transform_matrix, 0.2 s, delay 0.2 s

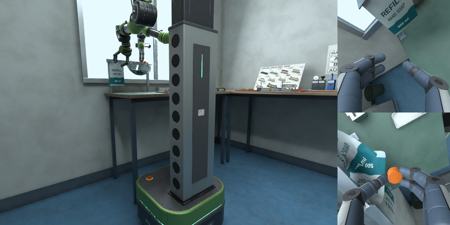R 551 -46 1101, -4 4 -100, -93 36 6, 18, tips 0 -17 144, 12 18 146, -12 17 146. L 465 183 1046, 73 15 -66, -39 -70 -59, 32, tips 0 25 146, 12 -24 147, -12 -24 147. Base. Camera -779 665 864, 79 -59 -15, -60 -80 -1
right matrix: -0.364 -0.931 -0.043 0.551 -0.931 0.362 0.043 -0.046 -0.024 0.056 -0.998 1.101; gripper: 0.018; thumb: 0.000 -0.017 0.144; index: 0.012 0.018 0.146; middle: -0.012 0.017 0.146
left matrix: 0.555 -0.395 0.732 0.465 -0.697 -0.701 0.150 0.183 0.454 -0.594 -0.664 1.046; gripper: 0.032; thumb: 0.000 0.025 0.146; index: 0.012 -0.024 0.147; middle: -0.012 -0.024 0.147
base: 0.000 0.000 0.000

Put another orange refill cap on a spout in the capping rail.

right matrix: -0.064 -0.998 -0.003 0.626 -0.998 0.064 0.020 -0.012 -0.019 0.004 -1.000 1.155; gripper: 0.003; thumb: 0.000 -0.008 0.140; index: 0.012 0.010 0.143; middle: -0.012 0.009 0.143
left gripper: 0.031; index: 0.012 -0.023 0.146
